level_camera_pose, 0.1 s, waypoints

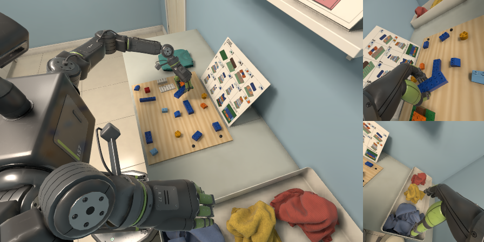R -21 406 86, 0 100 0, 99 0 16, 96, tips 15 -12 123, 21 106 124, 4 106 125, -13 107 122, -28 104 102. L -13 729 772, 0 100 0, -81 0 59, 26, tips 15 -26 124, 24 -66 125, 6 -67 125, -10 -42 56, -22 -42 51. Base. Camera 820, -2 80 60, 100 3 0
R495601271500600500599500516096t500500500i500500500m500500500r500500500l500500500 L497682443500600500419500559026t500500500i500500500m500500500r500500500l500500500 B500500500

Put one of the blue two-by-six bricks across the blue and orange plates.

L497682451500600500411500546012t504469488i498517494m500514494l501500500 B500499500
